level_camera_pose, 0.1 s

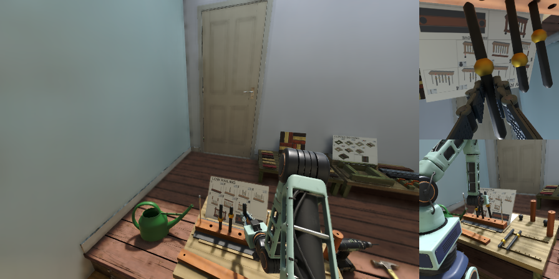R 191 639 560, -7 36 93, -99 11 -12, 17. Base. Camera 1066, 0 34 94, 100 0 0
R548660390493536593401511488017 B500500500

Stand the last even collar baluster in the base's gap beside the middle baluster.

R546661393497534594400503496000
